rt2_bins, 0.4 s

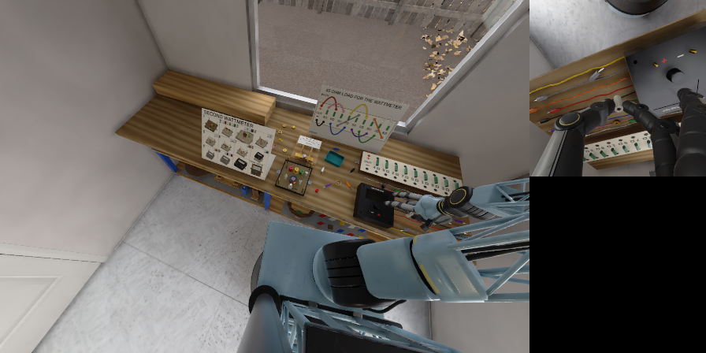R 379 -396 879, 20 -8 -98, 55 83 5, 10, tips 0 -16 176, 30 105 172, 0 17 178, -30 100 173. Base. Camera 5 216 1663, 48 10 -87, 20 -98 0

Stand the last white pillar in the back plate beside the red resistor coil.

0 152 201 130 127 127 183 255 128 128 128 128 125 129 128 128 128 128 128 128 128 128 128
